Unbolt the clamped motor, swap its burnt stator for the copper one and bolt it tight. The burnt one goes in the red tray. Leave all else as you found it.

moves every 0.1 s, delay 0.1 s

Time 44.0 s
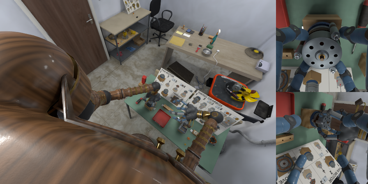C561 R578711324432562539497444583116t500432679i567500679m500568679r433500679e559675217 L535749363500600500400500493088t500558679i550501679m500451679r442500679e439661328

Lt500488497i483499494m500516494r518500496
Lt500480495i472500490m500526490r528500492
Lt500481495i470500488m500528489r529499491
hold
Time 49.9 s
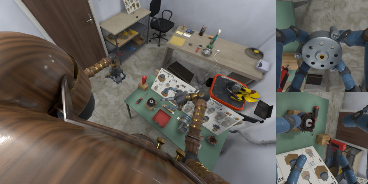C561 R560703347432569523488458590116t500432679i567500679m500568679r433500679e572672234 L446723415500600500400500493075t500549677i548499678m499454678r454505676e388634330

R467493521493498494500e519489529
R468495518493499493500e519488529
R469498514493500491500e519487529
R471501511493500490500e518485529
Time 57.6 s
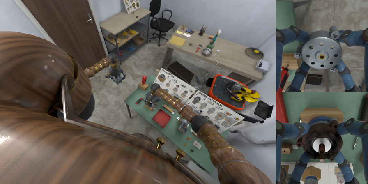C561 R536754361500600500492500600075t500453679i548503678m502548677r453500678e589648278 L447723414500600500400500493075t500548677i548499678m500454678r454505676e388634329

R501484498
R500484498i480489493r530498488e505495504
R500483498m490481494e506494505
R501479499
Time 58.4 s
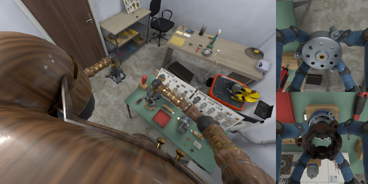C561 R537735361500600501492499600075t500453679i548502678m501548678r453500678e596646277 L447723414500600500400500493075t500548677i548499678m500454678r454505676e388634329

R526482465e528505472
R531493458e527509462
R532499456i481486493m489483494r530499487e526508460
R532500457e529500464
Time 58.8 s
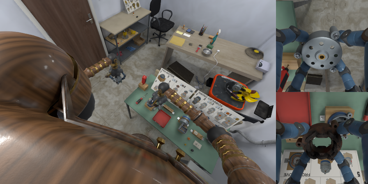C561 R549729344500600502492498600075t500453679i548502678m501548678r453500678e611650258 L446723415500600500400500493075t500548677i548499678m500454678r454505676e387634330

R531506457e528498465
R530513458i482485493m488484494r531499487e523500463
R525527465e513503469
R519538475e503505479
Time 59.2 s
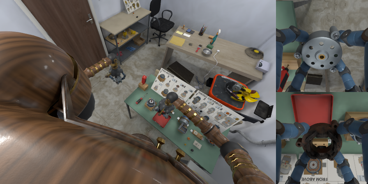C561 R561734329500600502492498600075t500453679i548502678m501548677r453500678e620650245 L446723415500600500400500493075t500548677i548499678m500454678r454505676e387634330

R510543486e494507491
R503540494e489507500
R500530497i483486493m487485494r530498487e490506503
R500518498
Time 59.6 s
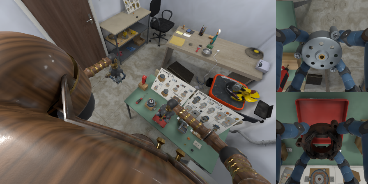C561 R564753324500600500492500600075t500453679i548502678m501547677r453499678e618653239 L446723415500600500400500493075t500548677i548499678m500454678r454505676e387634330

R500508498
hold
hold
hold
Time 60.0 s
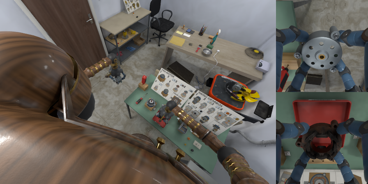C561 R564757324500600500492500600075t500452679i548502678m501547677r453499678e617654239 L446723415500600500400500493075t500548677i548499678m500454678r454505676e387634330

hold
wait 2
R500499499
Ri484486494m487486495r530498487
hold
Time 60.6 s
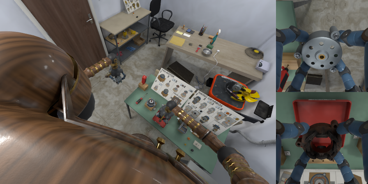C561 R564757324500600500492500600075t500452679i548502678m501547677r453499678e617654239 L446723415500600500400500493075t500548677i548499678m500454678r454505676e387634330

hold
R503504500
R504512503 Lt500488496m500528489r518489494
R505520505
R505525505
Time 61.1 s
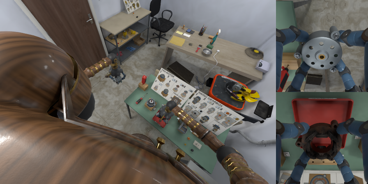C561 R565761325500600500492500600075t500452679i548502678m501547677r453499678e614655241 L446723415500600500400500493075t500549677i548499678m500454678r454505676e387634330

R504525503
R501522500
R501516498
R500510498
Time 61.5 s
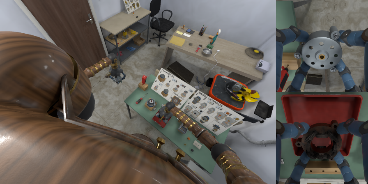C561 R567771327500600500492500600075t500452679i548502678m501547677r453499678e610657242 L446723415500600500400500493075t500549677i548499678m500454678r454505676e387634330

R500507498e497500505
R500507499t500517494i488495496m496490497r523498491e498499506
Rt500506498i496496499m497496499r508499498e498499504
Rt500499500i501500500m500501500r499500500
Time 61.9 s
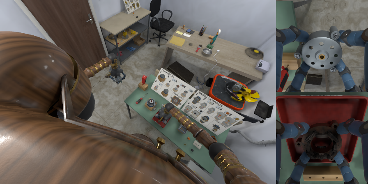C561 R567777327500600500492500600075t500452679i548502678m501547677r453499678e609658244 L446723415500600500400500493075t500549677i548499678m500454678r454505676e387634330

Rt500499500r499500500
Rt500499500i502499500m499502500r499500500
Rt500498500i502499500m499502500r499500500
Rt500494500i506499500m499506500r494500500
Rt500490500i512498501m498513501r489501500
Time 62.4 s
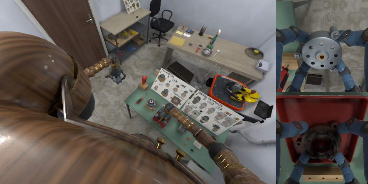C561 R567777327500600500492500600082t500449679i551503678m501550678r450499679e609658244 L446723415500600500400500493075t500549677i548499678m500454678r454505676e388634330

Rt500492500i512497501r491501500
Rt500496500i506498501m499506501r495501500
Ri500499500m500500501
Ri498500500
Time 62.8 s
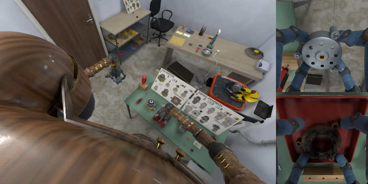C561 R567777327500600500492500600101t500440679i560500679m500560679r440500679e609658244 L446723415500600500400500493075t500549677i548499678m500454678r454505676e388634330

Rm500499500
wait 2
R500491498t500495500i505500500m500505500r495500500
R500481498t500492500i508500500m500508500r492500500
R501470499
R501461499
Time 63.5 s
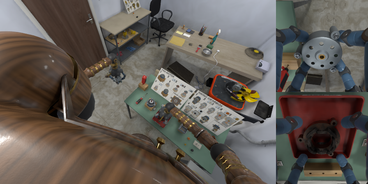C561 R567771327500600500492500600112t500434679i565500679m500565679r435500679e610657242 L446723415500600500400500493075t500549677i548499678m500454678r454505676e388634330

R501454499e519489498
R501450498
R503448497
R507449496
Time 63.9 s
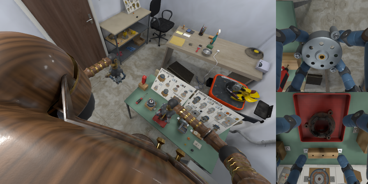C561 R567751327500600501492499600116t500432679i567500679m500568679r433500679e618653240 L446723415500600500400500493075t500549677i548499678m500454678r454505676e387634330

R517454491
R526461486e526483487
R537473481
R544484478
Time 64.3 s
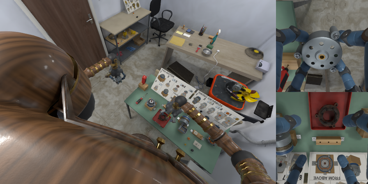C561 R578731321500600501492499600116t500432679i568500679m500568679r433500679e631645232 L446723415500600500400500493075t500549677i548499678m500454678r454505676e388634330

R547493476
R547498476
R547500477
R547500476e519481473
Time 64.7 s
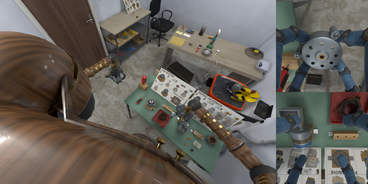C561 R595729313500600501492499600116t500432679i568500679m500568679r433500679e637641221 L446723415500600500400500493075t500549677i548499678m500454678r454505676e387634330

R547500476
R547499476
R548499476
R548500476
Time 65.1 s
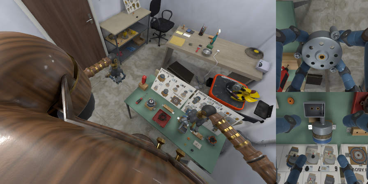C561 R618729302500600501492499600116t500432679i568500679m500568679r433500679e646631204 L446723415500600500400500493075t500549677i548499678m500454678r454505676e387634330

R547500476
R546500476
R547499476500500500500
R547499476e508482482
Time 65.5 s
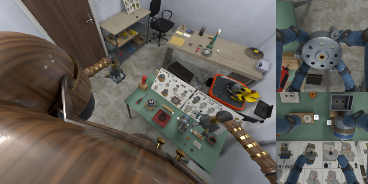C561 R636730293500600500492500600116t500432679i568500679m500568679r433500679e648626196 L446723415500600500400500493075t500549677i548499678m500454678r454505676e387634330

R547499477
R546500477
R546500476
R546500476
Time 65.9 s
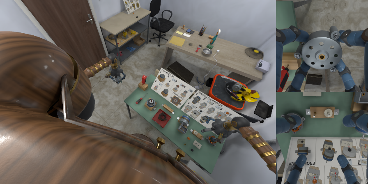C561 R659730282499600500492500600116t500432679i568500679m500568679r433500679e651618186 L446723415500600500400500493075t500549677i548499678m500454678r454505676e387634331

R545506477e503491494
R542514479
R534526483
R523537487
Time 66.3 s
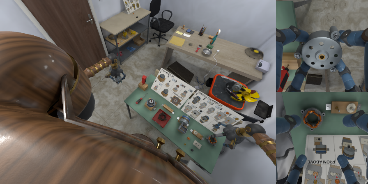C561 R676734274499600500492500600116t500432679i568500679m500568679r433500679e651616184 L446723415500600500400500493075t500549677i548499678m500454678r454505676e387634331

R512541493
R503538497e493518517
R498528499
R498517500
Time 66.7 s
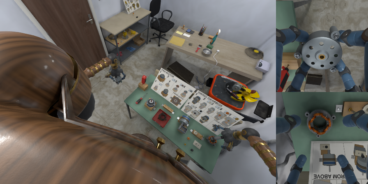C561 R681751271499600500492500600116t500432679i568500679m500568679r433500679e648623189 L446723415500600500400500493075t500549677i548499678m500454678r454505676e387634331

R498508500
hold
hold
hold
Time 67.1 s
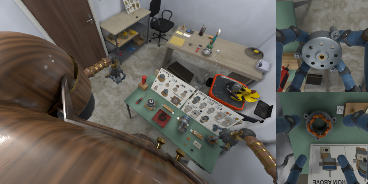C561 R681755272500600500492500600116t500432679i568500679m500568679r433500679e647626191 L446723415500600500400500493075t500549677i548499678m500454678r454505676e387634330

hold
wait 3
R499502499500497500500
R500505498500493500500
R500508497500489500500
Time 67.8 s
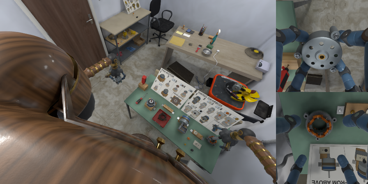C561 R681755272500600500489500599116t500432679i568500679m500568679r433500679e647626192 L446723415500600500400500493075t500549677i548499678m500454678r454505676e387634331

R500511497500486500500
R501513496500483500500 Lt501488496i469501488m499529489r518488494
R501515496500482499500
R500520496500485499500
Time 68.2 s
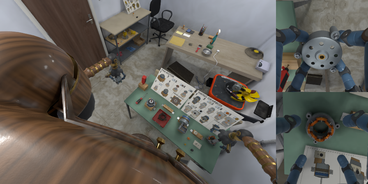C561 R681761270500600500466500594116t500432679i568500679m500568679r433500679e647627194 L446723415500600500400500493075t500548677i548498678m499454678r454505676e387634331

R500526497500489500500e496511518
R500527498500494500500e494513520
R500524499e492514518
R499520500e491512515
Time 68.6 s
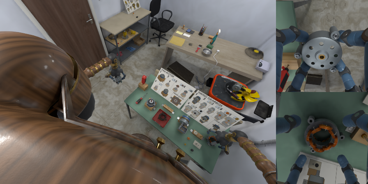C561 R681772270499600500453500588116t500432679i568500679m500568679r433500679e645631201 L446723415500600500400500493075t500548677i548498678m499454678r454505676e387634331

R499515499e493510513
R499508498e496505508
hold
hold
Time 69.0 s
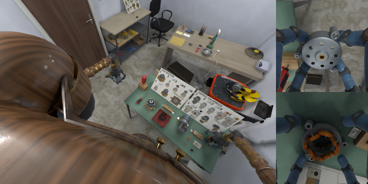C561 R681778269500600500454500589116t500432679i568500679m500568679r433500679e642635205 L446723415500600500400500493075t500548677i548498678m499454678r454505676e387634330

hold
Rt500503500i497500500m500497500r503500500
Rt500505500i495500500m500495500r505500500
Rt500505500
Rt500505500i495500500m500495500r505500500
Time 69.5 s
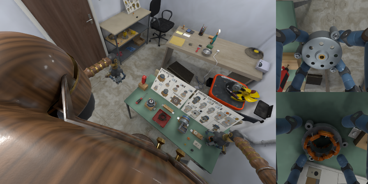C561 R681778270500600500454500589108t500436679i564500679m500564679r436500679e642635205 L446723415500600500400500493075t500548677i548498678m499454678r454505676e387634330

Rt500505500i495500500m500495500r505500500
Rt500505500i495500500m500495500r505500500
Rt500506500i495500500m500495500r505500500
Rt500506500i495500500m500495500r505500500
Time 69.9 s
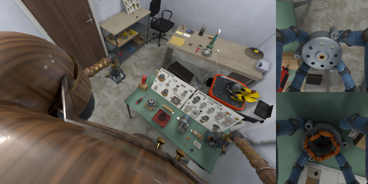C561 R681778270500600500454500589098t500442679i559500679m500559679r441500679e642635205 L446723415500600500400500493075t500548677i548498678m499454678r454505676e387634330

Rt500506500i495500500m500495500r505500500
Rt500501500i495500500m500495500r505500500
R499500500i495500500m500495500r501500500
Ri495500500m500495500r499500500 Lt501489496m500529488
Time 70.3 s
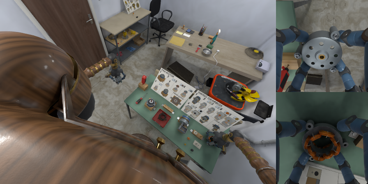C561 R681778270500600500454500589088t500446679i553500679m500553679r446499679e642635205 L446723415500600500400500493075t500548677i548498678m499454678r454505676e387634330

Ri495500500m500495500
Ri495500500m500495500
Ri499500500m500499500
Rt500509498i490500497m500489497r512501497
Rt500517495i479500492m500479492r524501493
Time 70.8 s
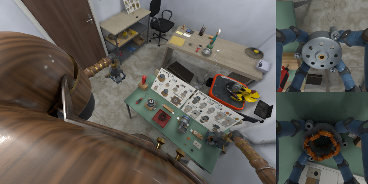C561 R681778270500600500454500589084t500445679i549500679m500549679r444499679e642635205 L446723415500600500400500493075t500548677i548498678m499454678r454505676e387634330

Rt500523492i470500487m500470487r531501489
Ri470500488m501469487r522503492
Rt500516494m501471488r523504491
R500497499i471500489r523504492
R500491499
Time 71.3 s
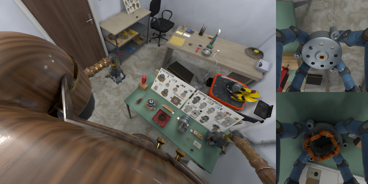C561 R681778270500600500454500589075t500452677i548500678m499547678r453496677e642635205 L446723415500600500400500493075t500548677i548498678m499454678r454505676e387634330

R500483499
R500476499
R500468499
R499458499e514477481
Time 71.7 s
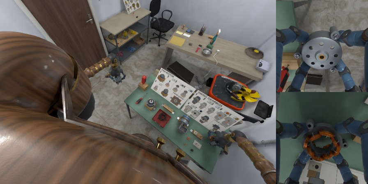C561 R681769270500600500454500589075t500452677i548500678m499547678r453496677e645630199 L446723415500600500400500493075t500548677i548498678m499454678r454505676e387634330

R500450499e516472479
R500446499e515470479
R498445500e514470481
R492446504500499501500e513471486
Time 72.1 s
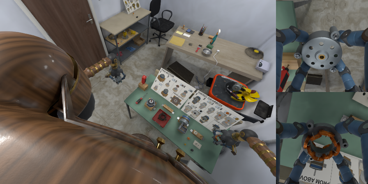C561 R681750270501600500454500589075t500452677i548500678m499547678r453496677e650620191 L446723415500600500400500493075t500548677i548498678m499454678r454505676e387634330

R484450509500498501500e511475491
R472463518500497501500e508485501
R461478524500495501500e505495511
R454490528500494501500e503503519
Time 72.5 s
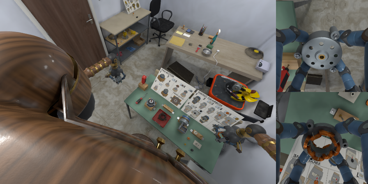C561 R670731277501600500450500586075t500452677i548500678m499547678r453496677e655610187 L446723415500600500400500493075t500548677i548498678m499454678r454505676e387634331

R453496529500494501500e502507523
R453498529500494501500e501510525
R454497528500494500500r523505492e500510527
R453497528501494500500e499511529
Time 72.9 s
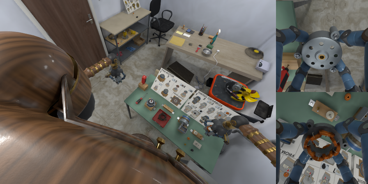C561 R652731288500600500443500582075t500452677i548500678m499547678r453496677e655612193 L446723415500600500400500493075t500548677i548498678m499454678r454505676e387634330

R453498527501494500500e498511531
R454498527500494501500e497512533
R454498528500494501500e496513535
R454497529501494500500e494512536
